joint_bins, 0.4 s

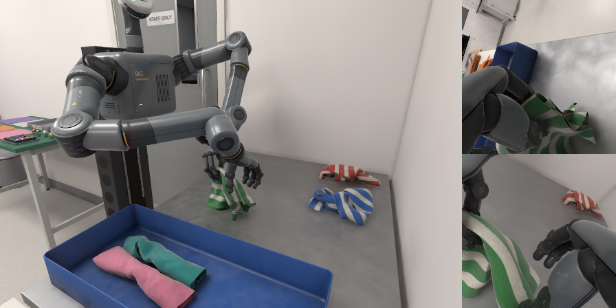R joints 40 49 -40 96 89 -67 -32, 567 -117 914, -13 6 -99, 30 95 2, 56, tips 17 11 123, 27 83 125, 6 83 125, -16 83 121. L joints 108 38 -131 113 51 10 3, 459 -69 905, 33 -19 -93, 50 86 0, 0, tips 18 -43 121, 25 -59 125, 6 -58 124, -13 -53 121. Torso joints 690. Base. Camera 885 -756 1260, -45 83 -32, 88 48 0

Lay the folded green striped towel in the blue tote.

131 130 128 123 131 120 133 159 128 126 128 128 130 128 128 130 128 128 129 128 128 128 128 128 128 128 128 0 128 128 128 128 128 128 128 128 128 128 128 128 128 128 128 128
